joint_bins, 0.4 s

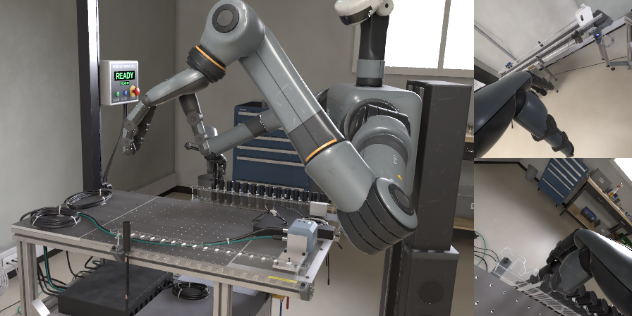R joints 36 78 -63 63 59 -72 114, 468 -729 57, -1 0 -100, -32 -95 0, 17, tips 16 28 123, 25 63 125, 6 62 124, -14 43 56. L joints 14 69 29 127 75 -105 30, 462 393 414, 0 0 -100, -100 0 0, 96, tips 17 13 122, 29 -106 123, 6 -107 125, -18 -107 121. Torso joints 712. Base. Camera 328 1175 570, 3 -98 -21, -100 -3 3

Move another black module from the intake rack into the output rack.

128 127 128 128 127 128 129 6 128 128 128 128 128 128 128 128 128 128 128 128 128 128 128 128 128 128 128 255 128 128 128 128 128 128 128 128 128 128 128 128 128 128 128 128
